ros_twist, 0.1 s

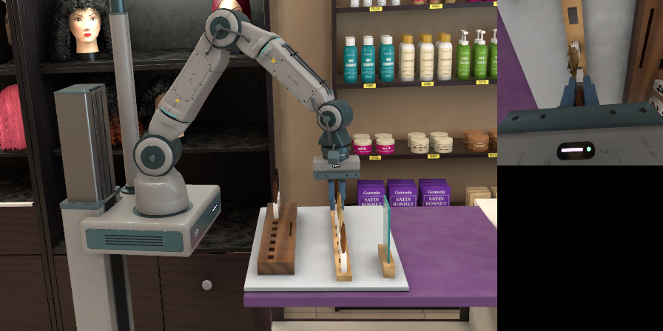R 546 -92 87, 1 -1 -100, -99 -10 -1, 11. Base. Camera 659 -1633 632, -20 94 -27, 98 20 -5

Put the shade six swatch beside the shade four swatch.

twist: {linear: {x: -0.165, y: -0.013, z: 0.053}, angular: {x: 0.00, y: 0.00, z: 0.00}}
gripper: {position: 0.000}
cmd_vel: {linear: {x: 0.000, y: 0.000}, angular: {z: 0.00}}
